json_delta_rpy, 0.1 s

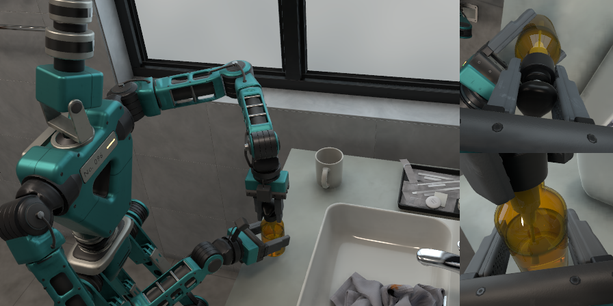R 481 103 53, 56 78 -26, 81 -59 0, 63. L 476 87 133, 2 -6 -100, 100 9 1, 36. Camera 803 -792 1063, -33 72 -61, 93 34 -11

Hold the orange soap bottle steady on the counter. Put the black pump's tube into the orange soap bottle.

{"right": {"position": {"x": -0.6, "y": 0.3, "z": 0.0}, "rotation": {"roll": -0.1, "pitch": -0.3, "yaw": 1.5}, "grip": 0.57}, "left": {"position": {"x": -0.7, "y": 0.8, "z": 0.3}, "rotation": {"roll": -0.2, "pitch": 0.1, "yaw": -10.5}, "grip": 0.00}}
